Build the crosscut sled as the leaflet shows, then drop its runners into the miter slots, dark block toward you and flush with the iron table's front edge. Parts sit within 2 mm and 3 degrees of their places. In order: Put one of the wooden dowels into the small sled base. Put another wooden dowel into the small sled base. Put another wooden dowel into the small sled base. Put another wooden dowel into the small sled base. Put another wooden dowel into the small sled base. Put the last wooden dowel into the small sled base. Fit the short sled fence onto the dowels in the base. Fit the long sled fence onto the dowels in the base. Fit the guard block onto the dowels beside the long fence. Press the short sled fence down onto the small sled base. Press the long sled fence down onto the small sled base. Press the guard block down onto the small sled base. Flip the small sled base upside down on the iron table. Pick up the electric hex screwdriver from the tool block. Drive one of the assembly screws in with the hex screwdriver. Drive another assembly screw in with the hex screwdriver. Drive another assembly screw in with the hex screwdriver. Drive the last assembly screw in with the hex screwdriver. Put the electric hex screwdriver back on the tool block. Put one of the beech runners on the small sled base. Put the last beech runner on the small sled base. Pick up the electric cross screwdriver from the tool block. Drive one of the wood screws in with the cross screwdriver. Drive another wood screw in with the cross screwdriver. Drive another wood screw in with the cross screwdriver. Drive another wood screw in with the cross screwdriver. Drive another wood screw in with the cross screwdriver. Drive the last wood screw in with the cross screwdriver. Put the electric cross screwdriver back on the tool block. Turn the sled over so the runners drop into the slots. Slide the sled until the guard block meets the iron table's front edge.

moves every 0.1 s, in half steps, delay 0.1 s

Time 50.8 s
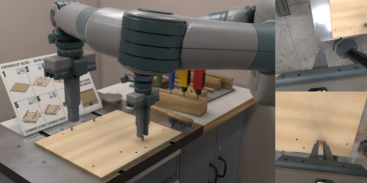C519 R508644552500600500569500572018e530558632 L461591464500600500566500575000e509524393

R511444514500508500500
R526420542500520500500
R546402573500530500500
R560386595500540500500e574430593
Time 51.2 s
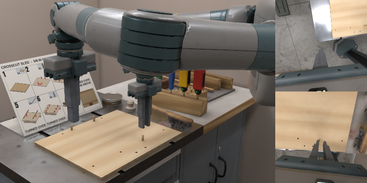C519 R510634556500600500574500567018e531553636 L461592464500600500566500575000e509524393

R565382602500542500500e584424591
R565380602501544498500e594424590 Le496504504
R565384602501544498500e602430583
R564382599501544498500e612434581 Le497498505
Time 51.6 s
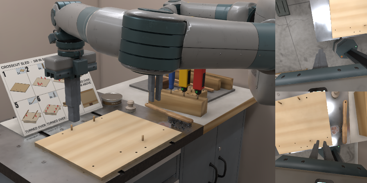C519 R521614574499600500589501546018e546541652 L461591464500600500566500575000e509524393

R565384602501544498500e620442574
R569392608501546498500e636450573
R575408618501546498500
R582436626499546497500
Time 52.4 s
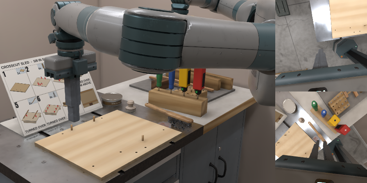C519 R546588615499600499600501495018e599531677 L461591464500600500566500575000e509524394

R590502642502546496500
R589514639501548498500
R586532635503552499500e657540472
R577566622503550499500e636538465
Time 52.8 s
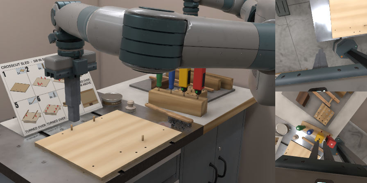C519 R561589639499600499595500468018e632538678 L461591464500600500566500575000e509524394

R566598605503546499500
R553626587503542499500
R546640573503542499500
R538630557503536499500e540508482
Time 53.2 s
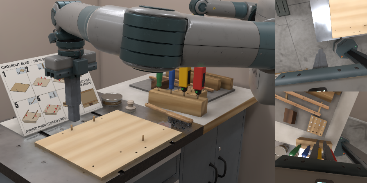C519 R572606657500600499582500443018e654544672 L461591464500600500566500575000e509524394

R530614542503528499500e528508489
R517588524502516501500
R511566510
R504538502
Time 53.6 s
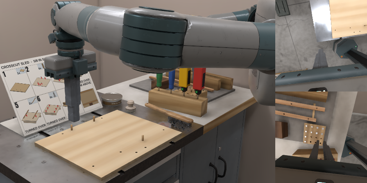C519 R576625664500600499572499431018e660545669 L461591464500600500566500575000e509524394

hold
hold
hold
hold
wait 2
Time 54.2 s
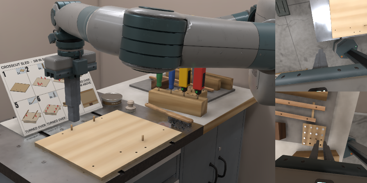C519 R576629664500600500572500430018e660545669 L461591464500600500566500575000e509524394

R502496496
R500496496
hold
R502498496
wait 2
R501524498
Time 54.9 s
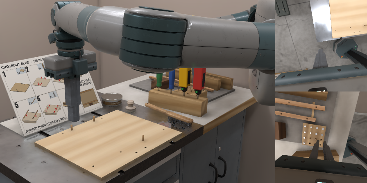C519 R576629664500600500572500430018e660545669 L461591464500600500566500575000e509524394

R501548498
R503564499
R503558499
R503536499
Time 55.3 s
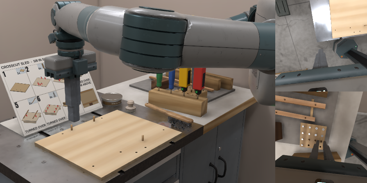C519 R576637664500600500572500430018e657544670 L461591464500600500566500575000e509524394

R504516497
hold
R502498496502500501492
hold
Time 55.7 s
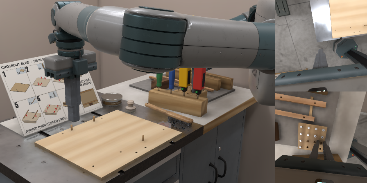C519 R576640664500600500572500430015e656544671 L461591464500600500566500575000e509524394

hold
hold
R501498498500500500490
hold
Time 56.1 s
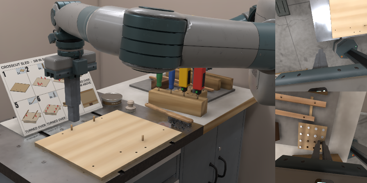C519 R576640664500600500572500430006e656544671 L461591464500600500566500575000e509524394

hold
hold
R503484499e501506498
R503472499e506506496
R501462498e509508496
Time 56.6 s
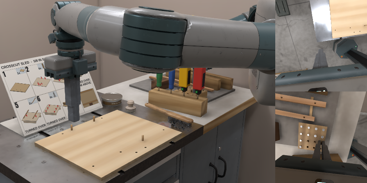C519 R576639664500600500572500431006e656544671 L461591464500600500566500575000e509524394

R502460496
R500452496
R497438492500498500500
R487406478500486500500
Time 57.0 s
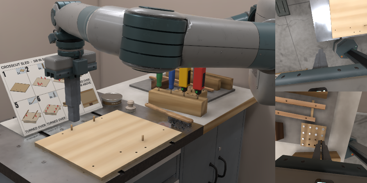C519 R576632664500600500572501430006e659545670 L461591464500600500566500575000e509524394

R479378462500476500500e479500507
R472356450500468500500e462496514
R469350446499466497500e446494522
R465350440499466497500e426488528
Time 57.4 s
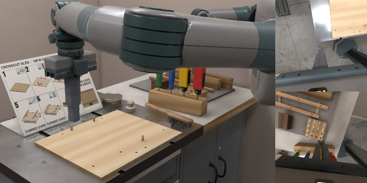C519 R572611658499600501581501441006e658545670 L461591464500600500566500575000e509524394

R461356435499466497500
R448378416498464499500
R436406396498460499500
R423442376498458499500
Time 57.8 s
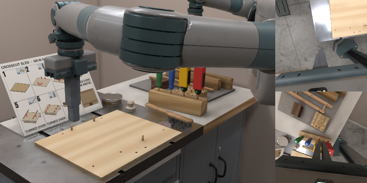C519 R564588646500600500591501459006e644542675 L461591464500600500566500575000e509524394

R414470365500460500500
R412490359498462499500
R411498357498464499500e310452491
R413500358497464501500e308454473
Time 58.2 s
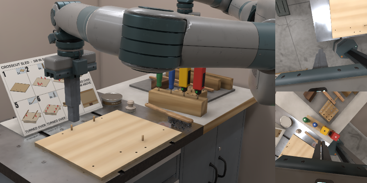C519 R550583624500600501598500482006e616534679 L461591464500600500566500575000e509524394

R413498358499466502500e307452457
R413498358499466502500
R413498358497466501500
R413500358497464501500
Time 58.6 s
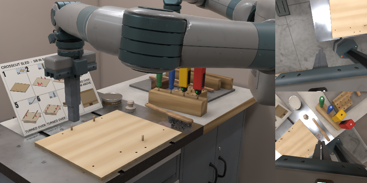C519 R534583600500600501600499503006e582526672 L461591464500600500566500575000e509524394

R412504359497464501500
R413518362499462502500e346492396
R415536366499462502500e360506391
R421562373498462504500e378528396
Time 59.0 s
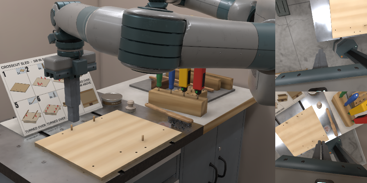C519 R519584576501600501597499525006e553522656 L461591464500600500566500575000e509524394

R427586383496466503500e394550400
R433604392496466503500
R436612401497466501500
R437616403499464502500
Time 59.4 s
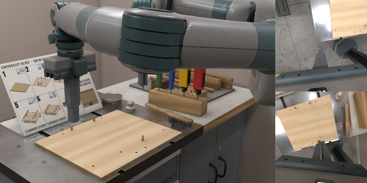C519 R506599556501600501590499545006e533528638 L461591464500600500566500575000e509524394

R437618403498466504500
R438618401498466504500
R440616405498466504500
R450606421498470504500e464566412
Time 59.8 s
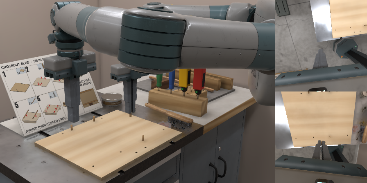C519 R495619539501600500578499562006e521541622 L461591464500600500566500575000e509524394

R463594441498478504500e475556429
R478576469498488504500
R490560488
R498538499
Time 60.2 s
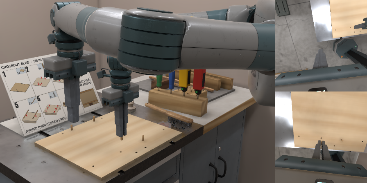C519 R489635529501600500570499571006e516551608 L461592464500600500566500575000e509524394

R501518503
hold
hold
hold
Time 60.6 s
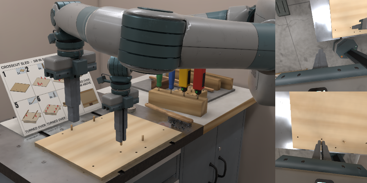C519 R489638529500600500570500572006e516554608 L461591464500600500566500575000e509524394

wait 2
R504498504
hold
R503498504
hold
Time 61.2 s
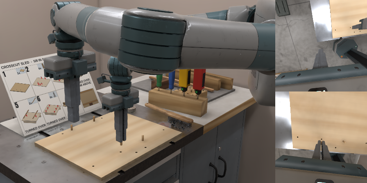C519 R489638529500600500570500571006e517554608 L461591464500600500566500575000e509524394

hold
R499516506
R498532508
R498540508
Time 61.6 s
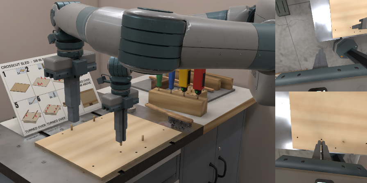C519 R489640529500600500570500571006e517555608 L461591464500600500566500575000e509524394

R500534504
R503526504
R504522502
R502518501
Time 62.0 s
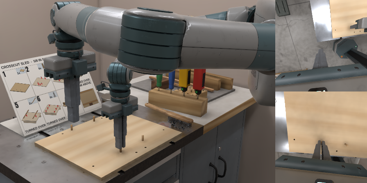C519 R488646530500600500570500572006e517559608 L461591464500600500566500575000e509524394

R501514503
R501512503
hold
hold
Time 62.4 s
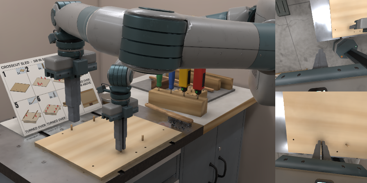C519 R488647530500600500570500572006e517560608 L461591464500600500566500575000e509524394

R501502503
R502496501502500501514
R502496501502500501512
hold
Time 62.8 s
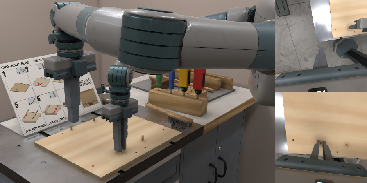C519 R488648530500600500570500571020e517560608 L461592464500600500566500575000e509524394

hold
R504496502
R504488502
R504480502
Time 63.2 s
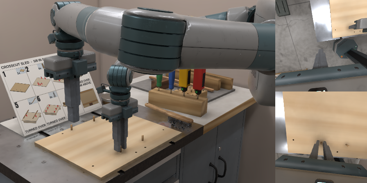C519 R488647530500600501570500572018e517560607 L461591464500600500566500575000e509524394

R504474502
R503470504
R504460506
R510444516
